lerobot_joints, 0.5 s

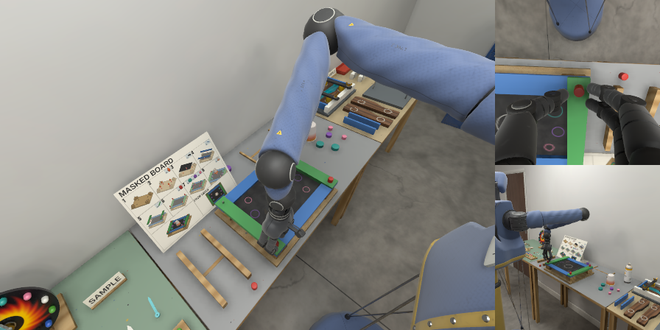R joints 95 25 -115 129 -70 -11 111, 523 -57 1009, 1 0 -100, 18 98 1, 30, tips 0 -27 176, 15 26 178, -15 26 178. Torso joints 886. Base. Camera 375 257 1773, 41 -53 -74, -83 -55 -7
{"j1.pos": 95.0, "j2.pos": 25.4, "j3.pos": -114.6, "j4.pos": 128.7, "j5.pos": -69.6, "j6.pos": -11.0, "j7.pos": 111.1, "grip.pos": 20, "thumb_x.pos": 0.0, "thumb_y.pos": -27.0, "thumb_z.pos": 176.4, "index_x.pos": 15.2, "index_y.pos": 25.8, "index_z.pos": 177.9, "middle_x.pos": -15.2, "middle_y.pos": 25.7, "middle_z.pos": 177.7, "t1.pos": 886.4, "forward.pos": 0.0, "left.pos": 0.0, "turn_left.pos": 0.0}

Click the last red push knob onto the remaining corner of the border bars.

{"j1.pos": 96.2, "j2.pos": 17.0, "j3.pos": -111.5, "j4.pos": 124.8, "j5.pos": -71.0, "j6.pos": -6.4, "j7.pos": 116.3, "grip.pos": 20, "thumb_x.pos": 0.0, "thumb_y.pos": -27.7, "thumb_z.pos": 176.2, "index_x.pos": 15.2, "index_y.pos": 25.7, "index_z.pos": 177.8, "middle_x.pos": -15.2, "middle_y.pos": 25.9, "middle_z.pos": 177.5, "t1.pos": 891.9, "forward.pos": 0.0, "left.pos": 0.0, "turn_left.pos": 0.0}
